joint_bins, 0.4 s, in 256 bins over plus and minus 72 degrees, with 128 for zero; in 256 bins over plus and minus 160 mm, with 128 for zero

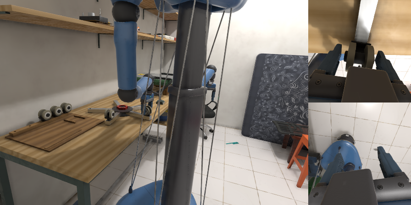R joints 69 -2 115 0 -113 -34, 199 -523 127, 0 0 -100, -57 -82 0, 76. L joints -49 -2 103 0 -101 76, 306 -47 61, 1 0 -100, 45 -89 0, 76. Torso joints 720. Base. Camera -716 576 483, 80 -53 -29, -54 -84 5

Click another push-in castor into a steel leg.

128 128 128 128 128 128 206 128 130 142 128 112 128 207 128 128 128 128
